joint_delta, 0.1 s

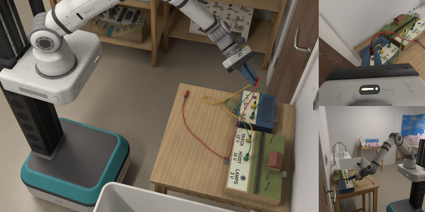R joints -22 52 84 -94 43 130, 808 141 127, 76 -43 -49, -51 -86 -4, 10. Torso joints 549. Base. Camera 792 -867 1175, -20 58 -79, 94 33 0

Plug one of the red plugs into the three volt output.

R501524494433518533490 B500500500
